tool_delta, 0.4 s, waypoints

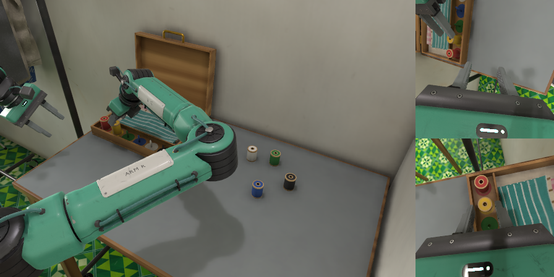R -298 595 883, -50 81 31, 53 0 85, 40. L -445 534 760, 44 86 26, -45 47 -76, 51. Base. Camera 676, 0 61 79, 100 0 0

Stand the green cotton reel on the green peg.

R473511463495500506503 L500500500 B500500500
